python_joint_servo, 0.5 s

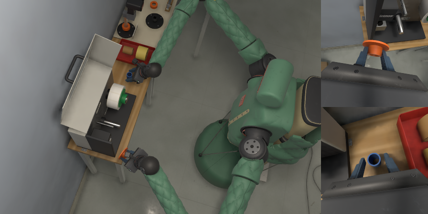R joints 115 34 -120 117 -123 66 97, 805 -80 27, 67 -4 -74, -6 -100 0, 54. L joints 65 80 -48 126 -99 67 23, 690 409 136, 61 -26 -74, -39 -92 0, 37. Torso joints 471. Base. Camera 538 778 1768, 3 -38 -93, -97 -22 6
right.servo_j([2.010, 0.587, -2.087, 2.034, -2.150, 1.153, 1.695])
right.gripper.move(0.054)
left.servo_j([1.132, 1.403, -0.846, 2.194, -1.734, 1.162, 0.394])
left.gripper.move(0.037)
torso.move(0.471)
base.move(0.000, 0.000, 0.000)

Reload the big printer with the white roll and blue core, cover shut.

right.servo_j([2.000, 0.585, -2.088, 2.023, -2.157, 1.148, 1.692])
right.gripper.move(0.026)
left.gripper.move(0.027)
